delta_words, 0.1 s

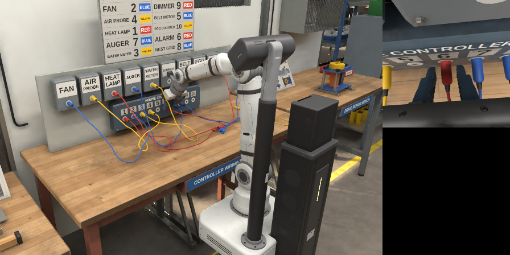R -110 567 1546, -37 83 42, 76 0 65, 30. Base. Camera 661, 0 40 92, 100 -1 0

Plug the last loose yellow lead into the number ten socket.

R right 8 up 16 near 10 B500500500
